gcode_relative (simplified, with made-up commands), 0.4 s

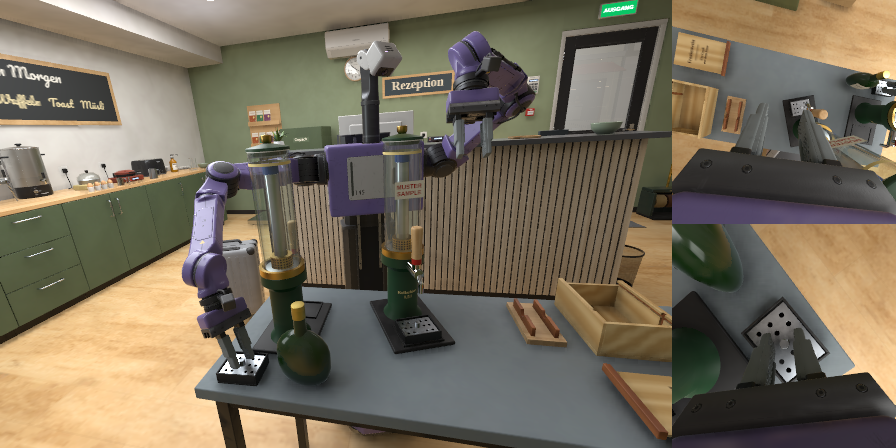R 594 -402 38, 29 30 -91, 72 -70 0, 26. L 546 118 444, 41 -11 -90, -26 -97 0, 40. Base. Camera 1161 -204 498, -96 5 -29, 7 100 -7

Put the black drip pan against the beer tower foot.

T1 G91 G1 X0.1 Y-0.5 Z18.6 A1.4 B-1.2 C1.5 S25.8
